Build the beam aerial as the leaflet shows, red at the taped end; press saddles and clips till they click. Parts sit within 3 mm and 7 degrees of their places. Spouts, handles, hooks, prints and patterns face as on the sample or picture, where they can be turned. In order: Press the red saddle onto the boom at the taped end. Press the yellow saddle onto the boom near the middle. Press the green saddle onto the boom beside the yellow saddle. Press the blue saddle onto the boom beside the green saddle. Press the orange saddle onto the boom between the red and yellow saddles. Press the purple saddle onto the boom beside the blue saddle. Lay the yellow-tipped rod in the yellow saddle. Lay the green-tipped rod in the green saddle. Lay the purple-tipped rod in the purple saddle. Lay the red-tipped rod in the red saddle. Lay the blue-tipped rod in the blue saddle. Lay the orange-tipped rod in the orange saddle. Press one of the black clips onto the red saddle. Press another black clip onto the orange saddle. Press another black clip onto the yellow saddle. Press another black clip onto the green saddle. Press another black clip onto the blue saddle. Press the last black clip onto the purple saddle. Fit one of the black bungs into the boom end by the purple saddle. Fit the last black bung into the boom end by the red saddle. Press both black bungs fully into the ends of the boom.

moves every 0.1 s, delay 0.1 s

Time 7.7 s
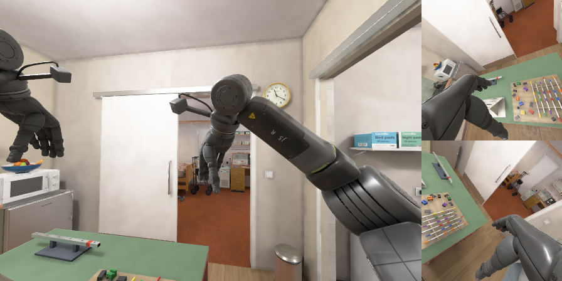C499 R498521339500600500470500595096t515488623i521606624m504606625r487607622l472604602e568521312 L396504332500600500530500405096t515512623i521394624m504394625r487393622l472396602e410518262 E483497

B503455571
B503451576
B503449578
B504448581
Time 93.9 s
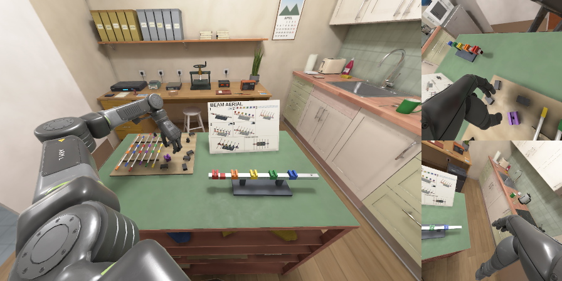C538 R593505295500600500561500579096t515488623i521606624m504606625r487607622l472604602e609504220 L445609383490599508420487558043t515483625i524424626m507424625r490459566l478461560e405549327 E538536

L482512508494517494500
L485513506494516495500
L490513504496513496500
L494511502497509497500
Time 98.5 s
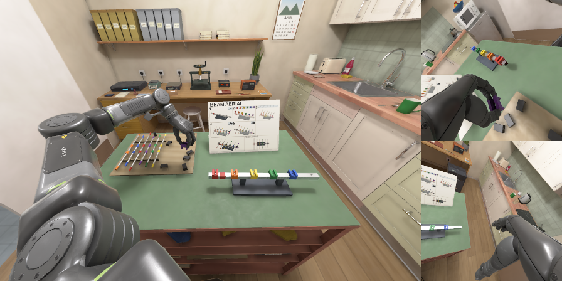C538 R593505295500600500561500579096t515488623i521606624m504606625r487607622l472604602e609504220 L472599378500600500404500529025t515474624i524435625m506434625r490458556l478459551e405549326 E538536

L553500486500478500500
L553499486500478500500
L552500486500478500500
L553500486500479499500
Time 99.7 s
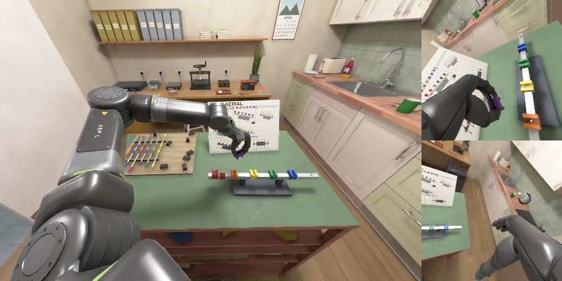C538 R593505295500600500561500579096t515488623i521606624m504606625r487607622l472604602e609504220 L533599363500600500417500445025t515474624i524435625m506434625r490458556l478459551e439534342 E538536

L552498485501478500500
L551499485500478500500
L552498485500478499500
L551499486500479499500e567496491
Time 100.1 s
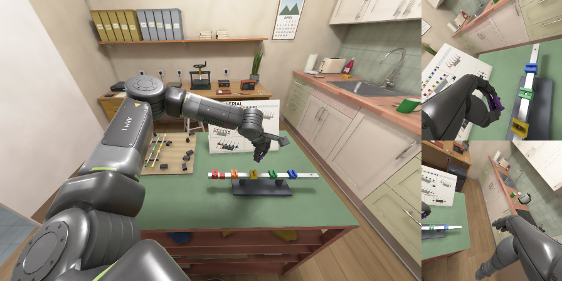C538 R593505295500600500561500579096t515488623i521606624m504606625r487607622l472604602e608504220 L554599358499600500436500423025t515474624i524435625m506434625r490458556l478459551e465531343 E538536

L551498485500479500500e569497485
L550498486500479500500e567500480
L551499486501478500500
L552500486501478500500
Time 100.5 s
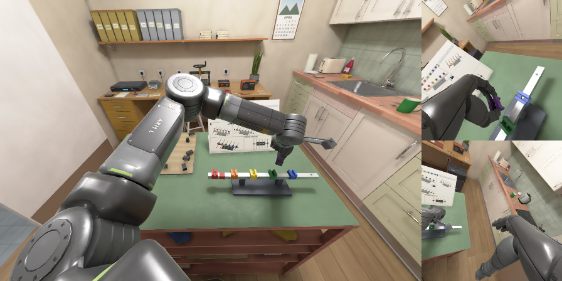C538 R593505295500600500561500579096t515488623i521606624m504606625r487607622l472604602e608504220 L577599352499600500465500406025t515474624i524435625m506434625r490458556l478459551e491530336 E538536

L550501486501479500500
L548503487501481499500
L541506488501483499500e552530461
L532509491500486499500e541534465
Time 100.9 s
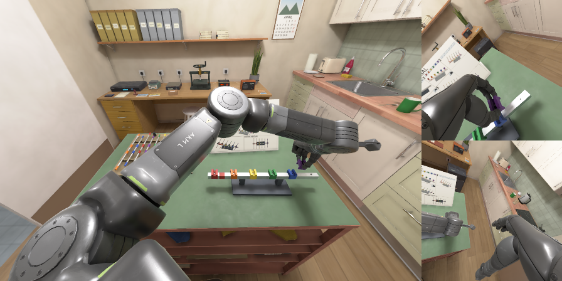C538 R593505295500600500561500579096t515488623i521606624m504606625r487607622l472604602e608504220 L596601347499600500491500400025t515474624i524435625m506434625r490458556l478459551e515539322 E538536

L519510495500491499500e528528475
L509509499501496499500e514519486
L503507500e508512493
L500505500e504510497
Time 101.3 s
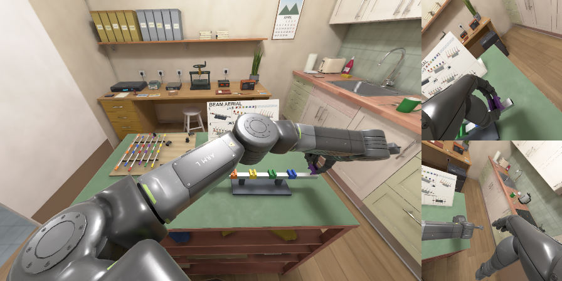C538 R593505295500600500561500579096t515488623i521606624m504606625r487607622l472604602e607504221 L602605346500600500499500400025t515474624i524435625m506434625r490458556l478459551e522547315 E538536

Le502505499
hold
L499499500
hold
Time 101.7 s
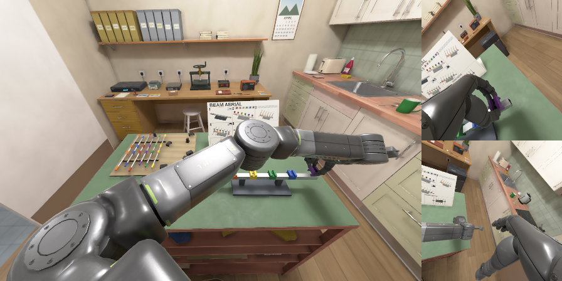C538 R593505295500600500561500579096t515488623i521606624m504606625r487607622l472604602e608504220 L602606346500600501499501400025t515474624i524435625m506434625r490458556l478459551e522549315 E538536

hold
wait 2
L497498500
hold
hold
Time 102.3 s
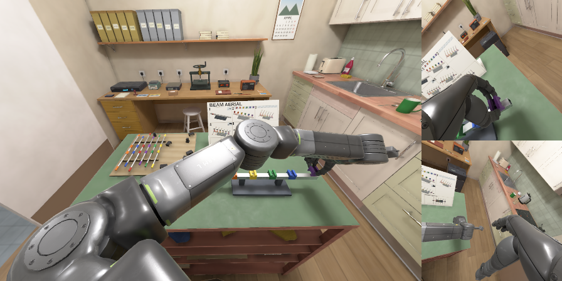C538 R593505295500600500561500579096t515488623i521606624m504606625r487607622l472604602e608504220 L602606346500600501499501400025t515474624i524435625m506434625r490458556l478459551e522549315 E538536

L498499500
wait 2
L498506500499501501500e500510500
L498512501499502501500e499515501
L497515501e501516501
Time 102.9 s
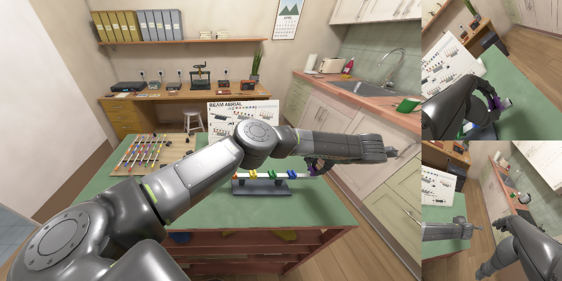C538 R593505295500600500561500579096t515488623i521606624m504606625r487607622l472604602e608504221 L602608346499600500498500400025t515474624i524435625m506434625r490458556l478459551e522551316 E538536

L498511501e500512500
L498508500e501510499
L498504501e501508499
hold
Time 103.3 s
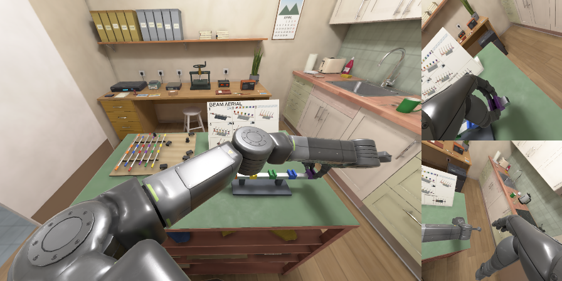C538 R593505295500600500561500579096t515488623i521606624m504606625r487607622l472604602e608504220 L602612346499600500497500400024t516474624i524435625m506435625r490458556l478459551e522555316 E538536

hold
hold
L498499500500500500500t501492499i499505499m500504499
L498497500t500499500i500500501m500501500
Lt500501500i500499500m500499500
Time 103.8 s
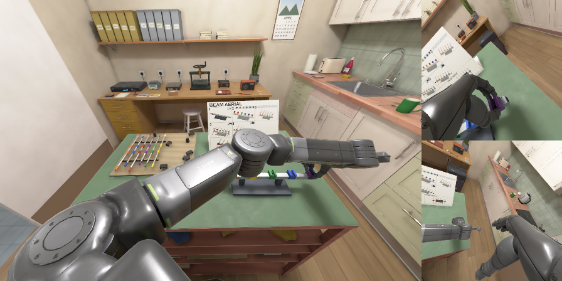C538 R593505295500600500561500579096t515488623i521606624m504606625r487607622l472604602e608504221 L602612346499600499497499400025t516474624i524434626m507434626r490458556l478459551e522556316 E538536

L498497500t500501500i500499500m500498500
Lt500502499i500498499m500498499
Lt500502500i500497500m500497500
Lt499508500i500491500m500492500r500500503l500500502
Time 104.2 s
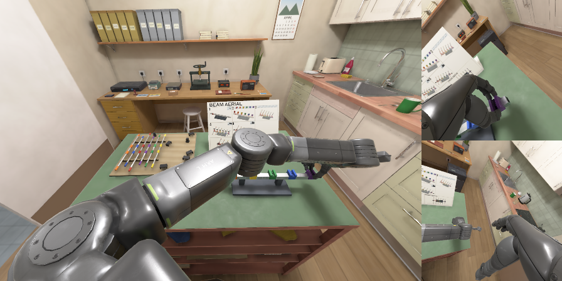C538 R593505295500600500561500579096t515488623i521606624m504606625r487607622l472604602e608504220 L601611346499600500497499400031t516477624i525431626m507431625r490458556l478459551e521555316 E538536

Lt499507500r500501504l500501503
Lt499503501i499495500r500502507l501502506
Lr500501505
Lt500499500r500500504l500500503
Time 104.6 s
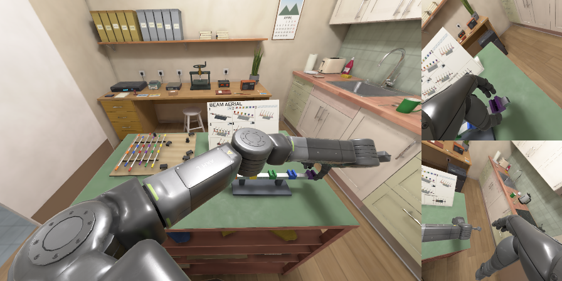C538 R593505295500600500561500579096t515488623i521606624m504606625r487607622l472604602e608504220 L601611346499600500497500400044t515483625i524424626m507424625r490460563l479461557e521555316 E538536

Lr500500502l500500502
L498495500r500500502
L496487500r500500502
L490479503498501500500l501500501
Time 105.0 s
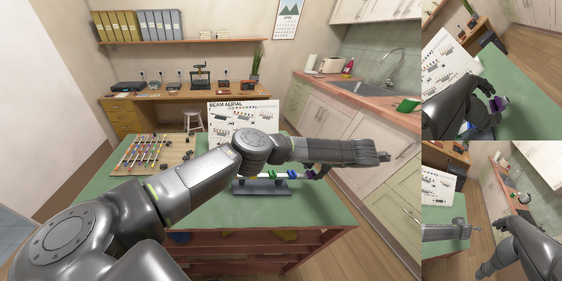C538 R593505295500600500561500579096t515488623i521606624m504606625r487607622l472604602e608504220 L601610346499600500497500400043t515482624i524424626m507424625r490460565l478461558e521554316 E538536

L482475506494503501500
L472477510489506501500t500495500i500507500m500506500l500500501
L464482513485509502500t500489500i500512500m500511500
L456489515485511502500t500496499i500503499m500502499
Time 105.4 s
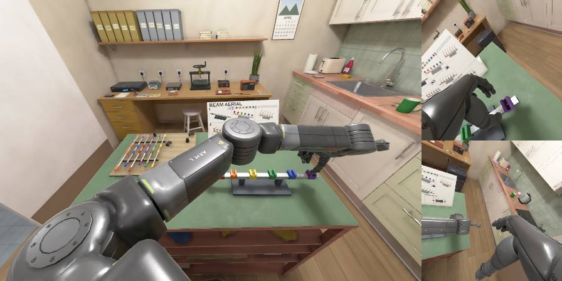C538 R593505295500600500561500579096t515488623i521606624m504606625r487607622l472604602e608504221 L592601349497599487490487401032t515477624i524430626m507430626r490460566l479461559e510550327 E538536

L450494515491512502500t500501500i500503499m500502499e450497536
L445498515496513502500t500497500i500503500m500503500e444498534
L442500515498513502500t500497500e440500530
L442501516499514502500t500496500e440502524
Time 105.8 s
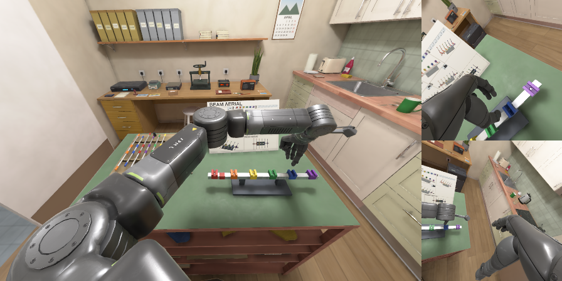C538 R593505295500600500561500579096t515488623i521606624m504606625r487607622l472604602e608504220 L574600354492598480476479405026t515475624i524434626m507433625r490460566l478461560e489549340 E538536

L442502516499514501500t500497499i500502499m500502499e439503519
L443501516499514501500t500491498i499505498m499504498r500500498l500500498e441502513
L442503516499513502500t500501500i500501500m499500500r499500500l501500500e441504509
L444501516499513502500t500497500i500502500m500502500r500500499l501500499e442503504
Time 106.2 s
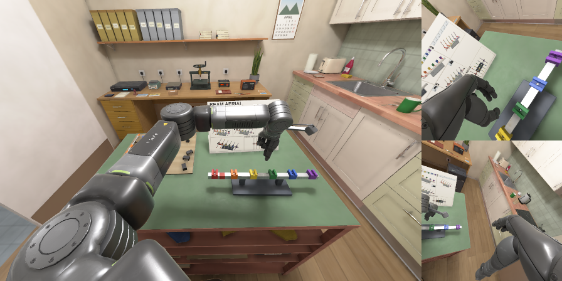C538 R593505295500600500561500579096t515488623i521606624m504606625r487607622l472604602e608504220 L552601360487597481459477412016t515468623i523438624m506437624r490460565l478461559e465551346 E538536

L443503515499514501500t501492498i500504499m500505499r500500497l500500498e444504501
L444500516499514501500t500501501i500498501m500499501r500500501l500500501e444502497
L443502515499514501500i500496501m500497501e446503493
L444501515499513501500r500500502e447502489
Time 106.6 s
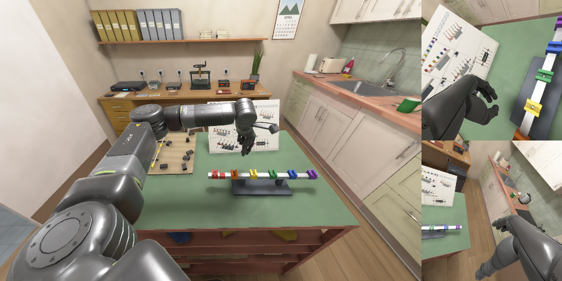C538 R593504295500600500561500579096t515488623i521606624m504606625r487607622l472604602e608504220 L526601367481597483442475423017t515469624i523437625m506437625r490460566l479461559e442551345 E538536

L444501515499513501500e450501486
L444503515499514502500
L444501516499514502500
L444502515499514502500
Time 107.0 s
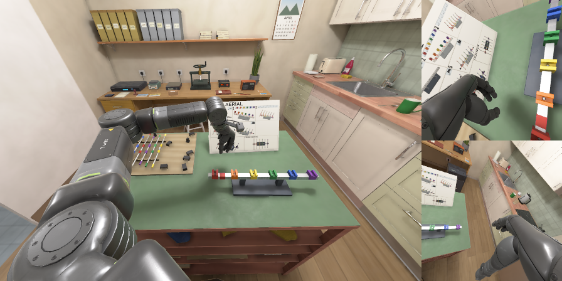C538 R593505295500600500561500579096t515488623i521606624m504606625r487607622l472604602e609504220 L504604374477596486429473435020t515471624i523436625m506435625r490460566l479461560e424553339 E538536

L444501515499513501500
L444501515499514501500
L443501515499514501500
L444501515499514501500
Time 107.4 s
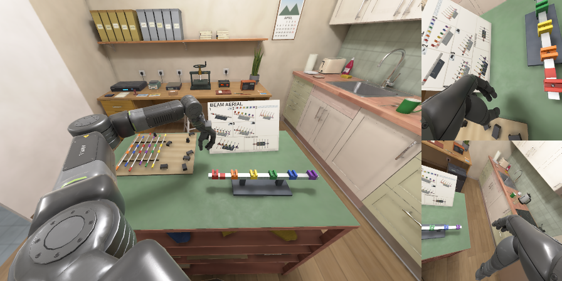C538 R593505295500600500561500579096t515488623i521606624m504606625r487607622l472604602e609504220 L484604380474596488420471448020t515471624i523436625m506435625r490460566l479461560e410553331 E538536

L444501515499514501500
L443502515499514502500
L443501515499514502500
L444502515499514502500
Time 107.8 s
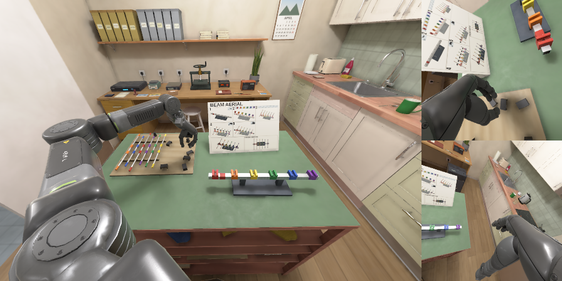C538 R593505295500600500561500579096t515488623i521606624m504606625r487607622l472604602e609504220 L459606387470595492411469466020t515471624i523436625m506435625r490460566l479461560e403553325 E538536

L444502515498514501500
L445503515499513500500
L447506514499513498500
L452510512500512494500
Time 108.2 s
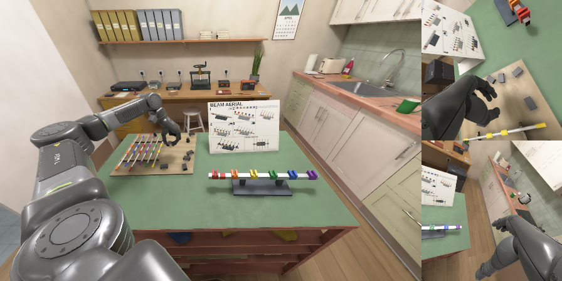C538 R593505295500600500561500579096t515488623i521606624m504606625r487607622l472604602e609504220 L437607393470595496406470483020t515471624i523436625m506435625r490460566l479461560e401553323 E538536

L458514510500511489500
L468516508501509488500
L479517505501507490500
L489515503501505494500
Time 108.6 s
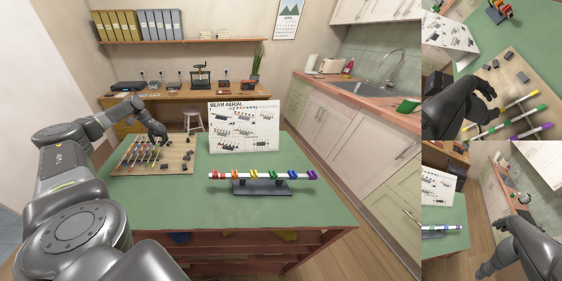C538 R593505295500600500561500579096t515488623i521606624m504606625r487607622l472604602e609504220 L425613396483598499402483494020t515471624i523436625m506435625r490460566l479461560e402555324 E538536

L495513501
L499509500
hold
L501501498
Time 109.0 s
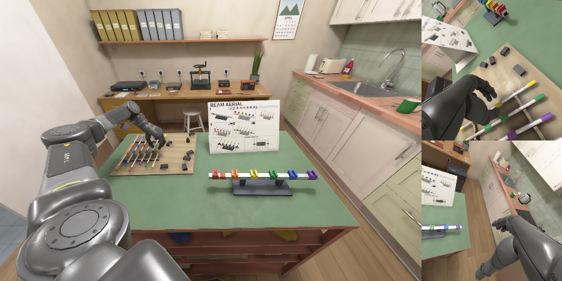C538 R594505295500600500561500579096t515488623i521606624m504606625r487607622l472604602e609504220 L422618397486599500401486497020t515471624i523436625m506435625r490460566l479461560e403556325 E538536

hold
L500499499
hold
hold
hold
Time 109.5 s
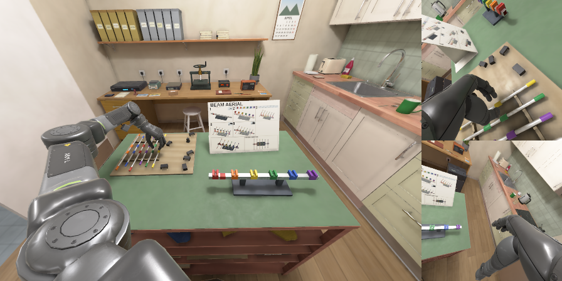C538 R594505295500600500561500579096t515488623i521606624m504606625r487607622l472604602e609504220 L422619397486599500401486497020t515471624i523436625m506435625r490460566l479461560e403556325 E538536

hold
L502498498
L503498498
hold
hold
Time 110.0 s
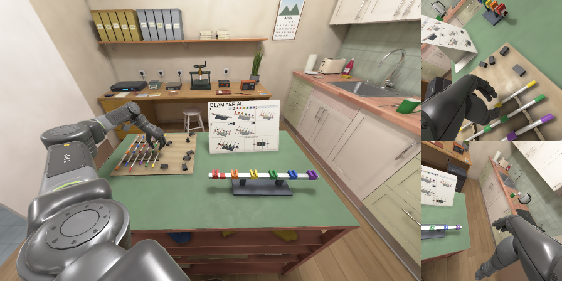C538 R594505295500600500561500579096t515488623i521606624m504606625r487607622l472604602e609504220 L423618397486599500401486498020t515471624i523436625m506435625r490460566l479461560e403556324 E538536

hold
L501508499499500500500
L501517499
L501521499
L501517499
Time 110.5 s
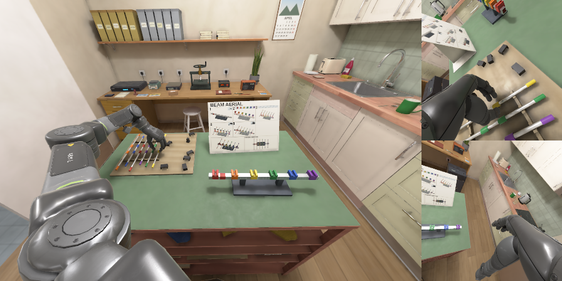C538 R593505295500600500561500579096t515488623i521606624m504606625r487607622l472604602e609504220 L423624397486599499401486498020t515471624i523436625m506435625r490460566l479461560e404557326 E538536

L501510499
hold
hold
L500499498t500497500i500503500m500502500
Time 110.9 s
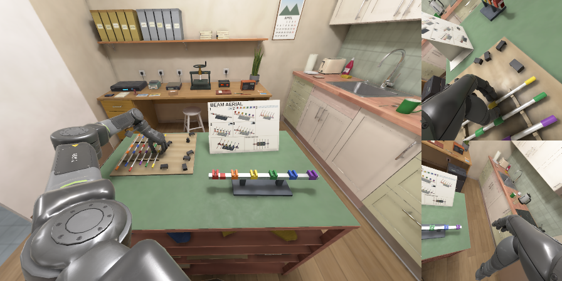C538 R594505295500600500561500579096t515488623i521606624m504606625r487607622l472604602e609504220 L423627397486599499401486498020t515471624i523436625m506435625r490460566l479461560e405558326 E538536

Lt500495500i500505500m500505500
L500500499t500495500i500505500
Lt500495500i500505500m500505500
Lt500496500i500505500m500505500
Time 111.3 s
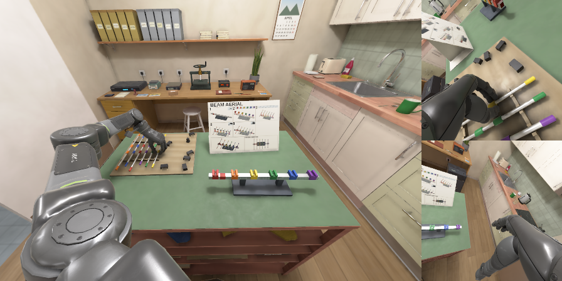C538 R594505295500600500561500579096t515488623i521606624m504606625r487607622l472604602e609504220 L423627397486599499401486498009t515466625i523442626m506441626r490460566l479461560e405558326 E538536

Lt500501500i500506500m501500500
Lm500499500
Lt500491497i500503498m500504498l500500499
Lt501484495i499504497m499507497r500500497l500500497
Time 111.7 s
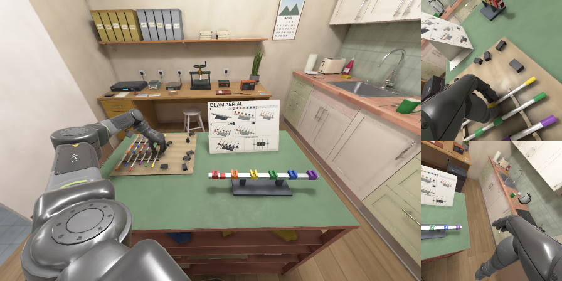C538 R593505295500600500561500579096t515488623i521606624m504606625r487607622l472604602e609504220 L423627397486599499401486498008t515466625i524445626m506441625r490460566l479461560e405558326 E538536

Lt501487496i499503498m500505498l501500497
Li499505498m500505498r500500497
Lt501487496i499506498m500506497r500500497l501499498
L501494499l500500498
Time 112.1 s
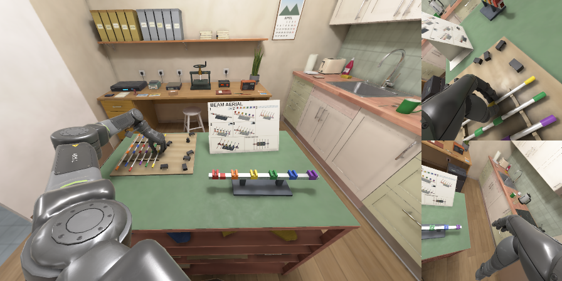C538 R593505295500600500561500579096t515488623i521606624m504606625r487607622l472604602e609504220 L423627397486599499401486498006t515464624i524444625m507442625r490460562l479460556e405558326 E538536

L501487499m499507497r500500497l500500498
L501475499500500501500r500500497l500500498
L501464498499500503500t502486496i498507498l500499498
L505457497496499507500r500499497l500499498
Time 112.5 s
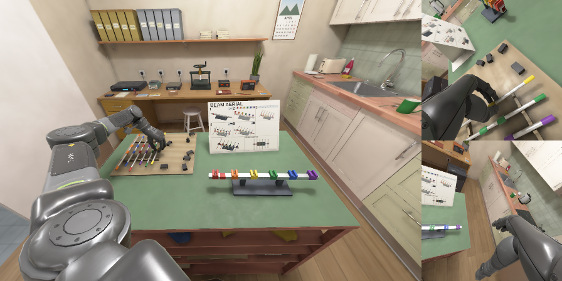C538 R594505295500600500561500579096t515488623i521606624m504606625r487607622l472604602e609504220 L423619397484599499401484498006t515464624i524444625m506442625r490460559l479460553e404556325 E538536

L511454495493499512500t502486495l500499498
L519454491493500513500t502485495i498508497m500508497
L527456484495500510500t502483494r499499499l500499499
L535464477499501505500i498509496m499509496
